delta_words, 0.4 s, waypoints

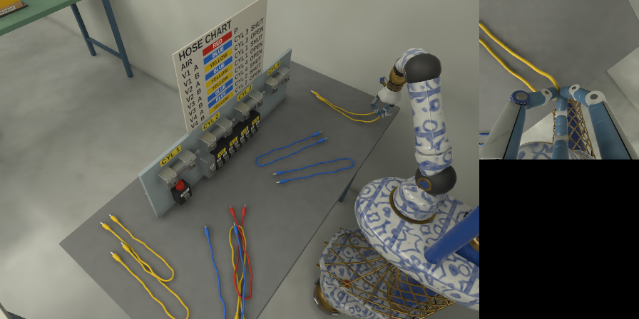R 624 987 1026, -2 100 0, 92 2 -39, 2, tips 0 -10 144, 10 4 144, 0 5 141. Base. Camera 1042, 0 79 61, 100 0 0

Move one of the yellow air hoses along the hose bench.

R right 6 down 38 near 2 tipright 1 open 11t500518489i474486480m515485485 B500500500
